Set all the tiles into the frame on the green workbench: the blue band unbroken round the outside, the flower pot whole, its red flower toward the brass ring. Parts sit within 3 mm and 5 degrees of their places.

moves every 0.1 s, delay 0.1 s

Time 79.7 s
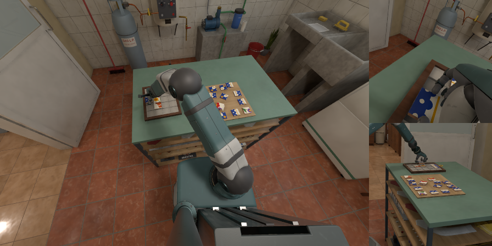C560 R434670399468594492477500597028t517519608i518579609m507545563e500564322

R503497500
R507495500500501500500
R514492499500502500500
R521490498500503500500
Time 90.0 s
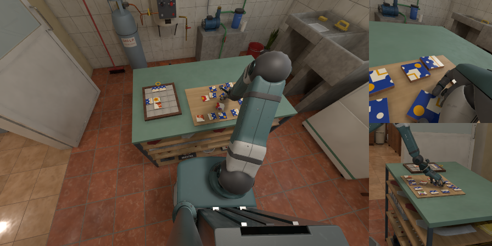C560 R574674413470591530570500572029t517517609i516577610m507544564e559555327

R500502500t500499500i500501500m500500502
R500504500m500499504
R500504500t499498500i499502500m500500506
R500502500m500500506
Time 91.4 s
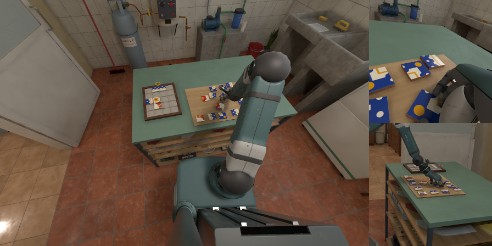C560 R574675413470591530570500572029t516517607i516578608m506544572e560555328

Rt500505499i501494499
Rt500507498i501492498m500500499
R500499500m500500498
Rt500508498i501491498
R500498500t500508498
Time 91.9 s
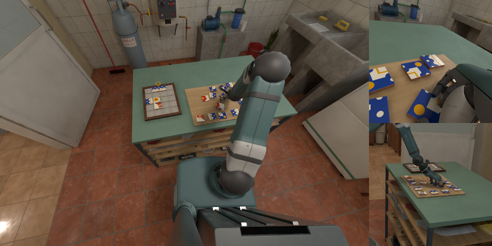C560 R574675413470591530570500572028t517517607i516578608m506544570e559555328

R500497500t500509498i501490497
R499496500i502489497
R497492500500499500500t500510497m500500499
R492488501500498500500t500511497i502488496
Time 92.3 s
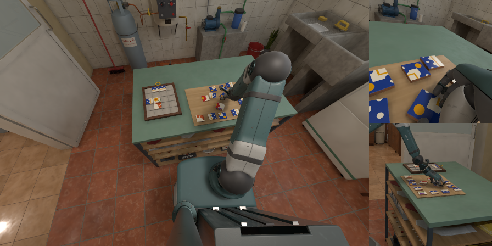C560 R573674413470591530570500572028t517517607i516578608m506544569e559554327

R478488504500496500500
R464491506500493500500
R452494506499491500500t500513496i502486495m500500499
R447496505500489500500
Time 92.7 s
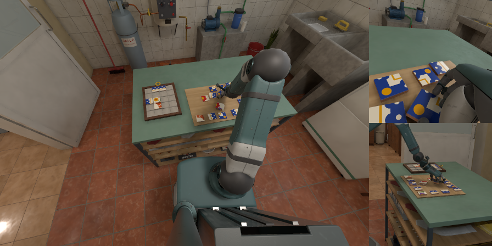C560 R563670414468591527564500577028t517517608i516578608m506544568e553551326

R444496504500489500500
R443497502500489500500t500514496i502485495
R443497499500489500500
R443498497500489500500t500516495i502483494m500501499
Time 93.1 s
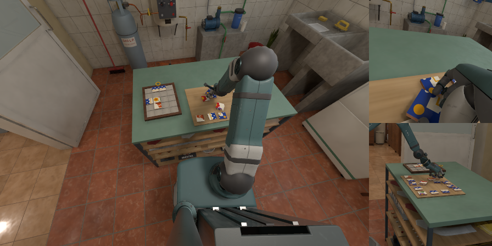C560 R540668415465591521551500586028t517517608i516578608m506544567e544551326

R443498495500489500500
R443499493500489500500
R443499490500489500500t500518494i503482493m500500499
R443499488500489500500
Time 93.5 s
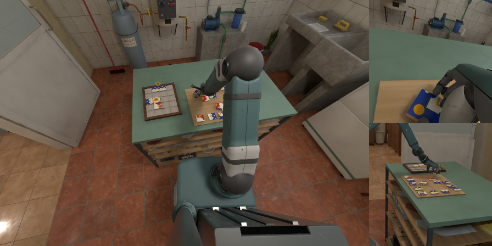C560 R518668413462591516537500593029t517517608i516578608m506545566e535550325

R444499486500489500500
R445500484500489500500t500519493i503480492m500500499
R446500482500489500500
R447500480500489500500t500520493i503479492
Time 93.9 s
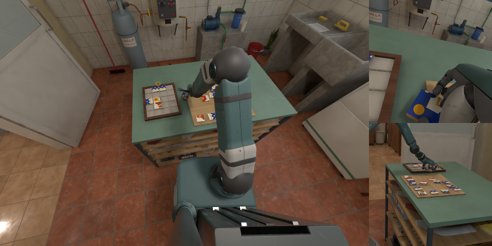C560 R495668406460591509522499598028t517518608i516578608m506544565e526550323

R447499478500489500500t501521492i504479491m500500499
R448500476499489501500
R449500473499490501500t500522491i504478490
R450501471500489500500
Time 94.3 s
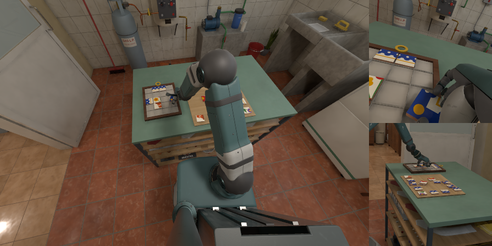C560 R474668397460591503507500600028t517518608i517578608m506545564e517550319

R451501470500489500500t500523491i504476490m500500499
R453501469500489500500
R455501467500489500500
R458502467500490500500
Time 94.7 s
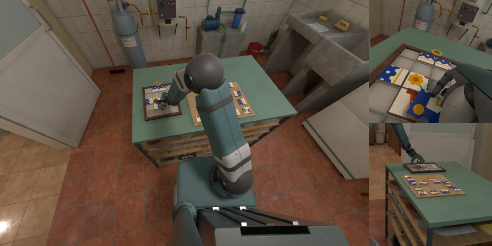C560 R457668386460592497493500600028t517518609i517578608m506545563e511550316

R465503471500491500500
R473503476500493500500
R482503483500495500500
R488503489
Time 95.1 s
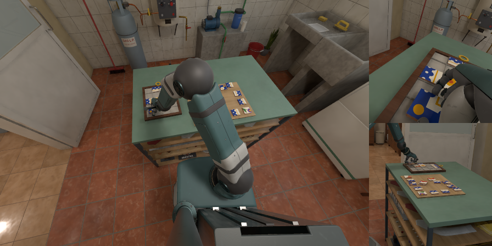C560 R442669373461592492479500598028t517518609i518578608m506544563e504550311

R494502494
hold
R500500499500500500500
hold
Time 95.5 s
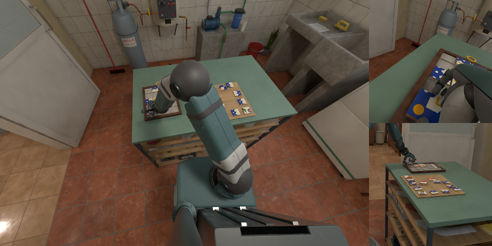C560 R440670371461592491477500597028t517518609i518578608m506544563e503551311

hold
R500503501
R501506501500499499500
R501508501
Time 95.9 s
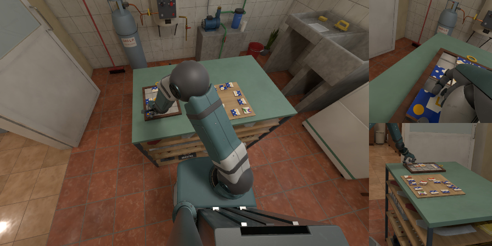C560 R440672371462592491477500597028t517518609i518578608m506544563e503552312

R500507501
R500506500
R500504500t501522491i502478491m500501499
Rt500518493i501482493
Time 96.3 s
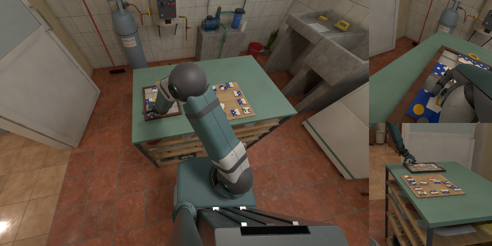C560 R440674372462592491477500597028t517518608i517578608m506545563e502553313

R501503500t500515494i501484495
Rt500513495i501485496
R501502500t500511496i502487496
hold
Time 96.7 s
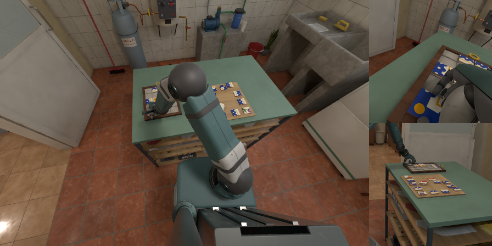C560 R440674372462592491477500597029t517518607i516579609m506545562e502553313

Rt500510497i502487496
Rt499507498i501490497
Rt500502499i500497499
Rt500499501i500501502
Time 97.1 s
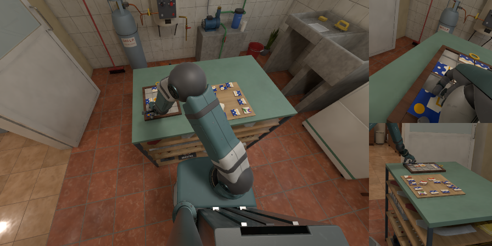C560 R440674371462592491477500597029t517518607i516579609m506545562e502553313

Rt500498501i500502504
hold
Rt499499500
hold
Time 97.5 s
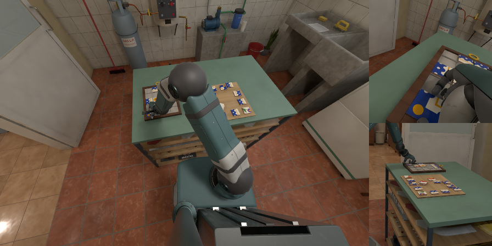C560 R440674372462592491477499597030t517516608i517579612m506545562e502553313

R500501499i499503501
R500498500
R503493502500501500500
R508488505500502501500i499503501
R521488512500506502500t500498502i500499498m500499505
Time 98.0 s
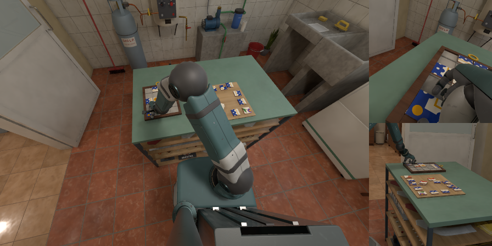C560 R441672372462592492477499597032t517516607i516581613m506545562e504551312

R533490519500510503500t499497502i500498497m500499506
R543494523500513503500t499498501m500500506
R548495525500514504500m500500506
R551496523501514504500m500499505
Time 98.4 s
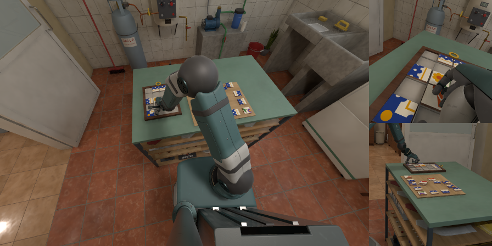C560 R455668380457590497492499600033t516514609i516580610m506545569e511548314

R553497522501514504500m500499504
R554498520501515504500
R555498518501515504500
R555499515501515504500m500500501
